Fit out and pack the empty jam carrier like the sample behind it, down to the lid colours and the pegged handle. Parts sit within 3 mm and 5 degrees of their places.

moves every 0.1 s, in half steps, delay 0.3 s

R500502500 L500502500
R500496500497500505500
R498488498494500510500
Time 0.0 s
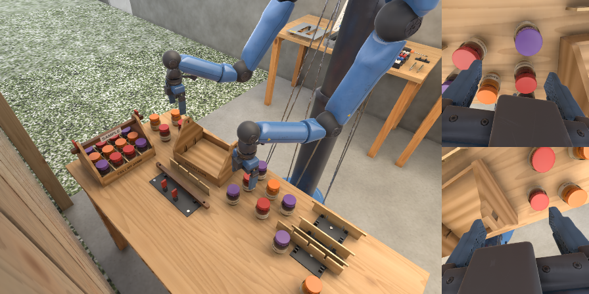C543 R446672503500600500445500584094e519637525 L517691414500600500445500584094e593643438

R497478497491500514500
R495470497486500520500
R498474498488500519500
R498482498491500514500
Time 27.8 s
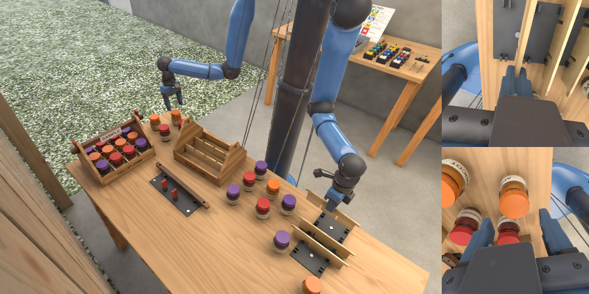C543 R436699542513598488569500573068e508647548 L595702388501600500424500435004e595647468

L396472521500522502500
L394472522500522502500
L394474522500522502500
L392476522500524502500
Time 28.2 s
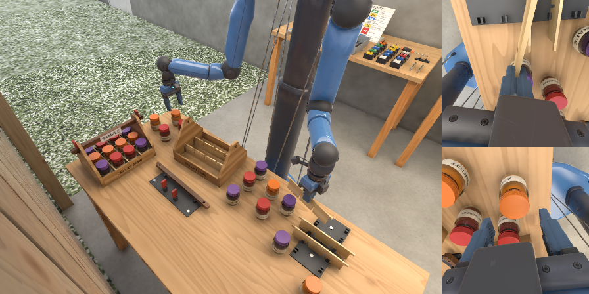C543 R435699543513598488569500573068e508647548 L572694393501600500414501448004e594647469

L393478524500524502500
L395480526502524502500
L395480526502524502500
L394480528502524502500
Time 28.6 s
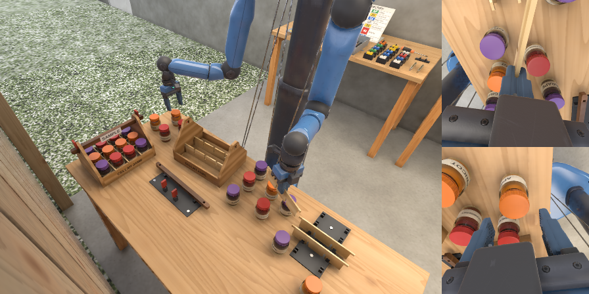C543 R436699542513598488569500573068e508647548 L549687398500600500407500464004e590647466

L394482530502524502500
L395484534500524502500
L396486540502526502500
L399490545502526502500
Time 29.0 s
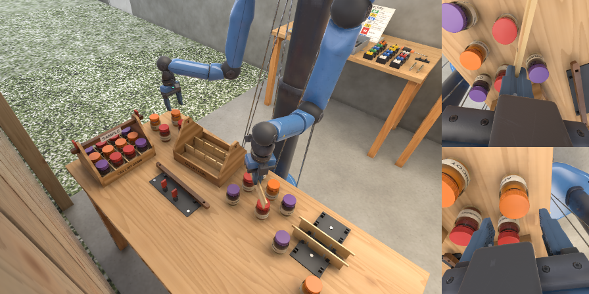C543 R436699542513598488569500573068e508647548 L525683405500600501402500482004e582646459

L410496555502526502500
L422502565504528501500
L443514574506530499500
L465526584506530499500
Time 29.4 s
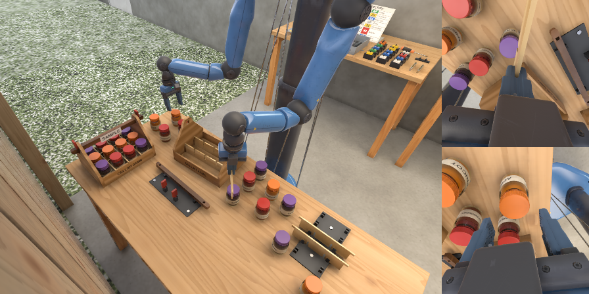C543 R435699542513598488569500573068e508647548 L503680414500600502400500502004e569642455

L486538593504532501500
L501546598504534501500
L510552598506536499500
L513552593506536499500
